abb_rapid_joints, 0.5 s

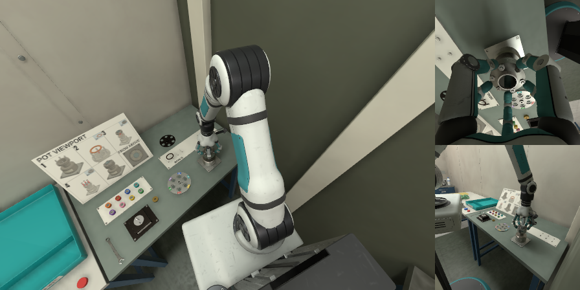R joints 2 31 118 0 32 -127, 519 -14 122, 0 -1 -100, -58 81 0, 64, tips 0 -40 146, 38 -14 147, 25 32 147, -23 33 147, -38 -12 146. Torso joints 807. Camera 10 157 885, 55 -24 -80, -40 -92 0
MoveAbsJ [1.7,30.5,117.9,-0.5,31.6,-126.9], vmax, fine, tool0;
g_MoveTo 64.3;
Set_thumb [0.0,-39.6,146.2];
Set_index [37.9,-13.9,146.6];
Set_middle [24.5,32.4,146.7];
Set_ring [-22.8,33.1,146.8];
Set_little [-38.2,-11.7,146.2];
Set_torso [807.2];

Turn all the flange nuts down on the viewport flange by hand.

MoveAbsJ [1.6,30.6,118.0,-0.8,31.2,-67.1], vmax, fine, tool0;
g_MoveTo 43.8;
Set_thumb [0.0,-34.7,144.7];
Set_index [31.9,-8.6,144.4];
Set_middle [19.4,28.5,144.8];
Set_ring [-22.1,25.5,145.1];
Set_little [-30.6,-14.2,144.0];
